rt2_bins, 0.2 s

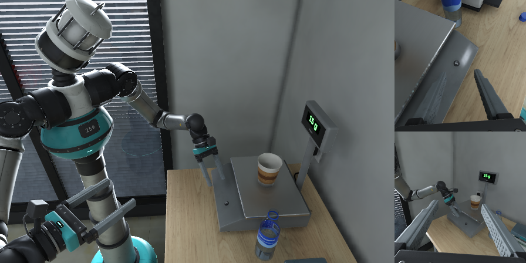R 407 -119 428, -5 100 -7, 100 4 -5, 80. L 389 279 153, 57 -14 -81, -24 -97 0, 51. Camera 812 -308 891, -54 61 -58, 75 66 0

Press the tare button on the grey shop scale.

0 128 128 128 128 128 128 0 137 125 117 128 129 128 204
